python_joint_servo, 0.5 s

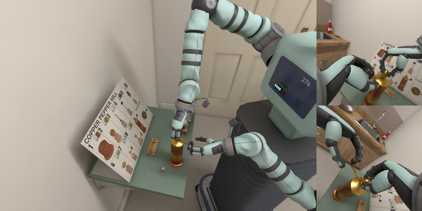R joints 118 36 -136 110 17 -14 122, 444 -44 1056, -1 0 -100, 67 74 0, 11, tips 13 28 104, 21 51 105, 5 51 105. L joints 5 14 -41 128 2 -70 123, 396 8 1061, 44 -77 -47, -87 -50 0, 33, tips 13 -17 105, 20 -62 105, 5 -62 105. Torso joints 387. Base. Camera 595 397 1686, -12 -70 -70, -98 20 -3
right.servo_j([2.058, 0.620, -2.372, 1.921, 0.303, -0.249, 2.138])
right.gripper.move(0.011)
right.move_thumb(0.013, 0.028, 0.104)
right.move_index(0.021, 0.051, 0.105)
right.move_middle(0.005, 0.051, 0.105)
left.servo_j([0.081, 0.252, -0.714, 2.233, 0.026, -1.228, 2.139])
left.gripper.move(0.033)
left.move_thumb(0.013, -0.017, 0.105)
left.move_index(0.020, -0.062, 0.105)
left.move_middle(0.005, -0.062, 0.105)
torso.move(0.387)
base.move(0.000, 0.000, 0.000)

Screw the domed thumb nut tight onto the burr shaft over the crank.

right.servo_j([2.038, 0.451, -2.174, 1.930, 1.374, -1.120, 2.621])
right.gripper.move(0.000)
right.move_thumb(0.014, 0.041, 0.100)
right.move_index(0.019, 0.045, 0.103)
right.move_middle(0.005, 0.044, 0.103)
left.servo_j([0.080, 0.255, -0.715, 2.228, 0.023, -1.220, 2.140])
left.gripper.move(0.032)
torso.move(0.389)
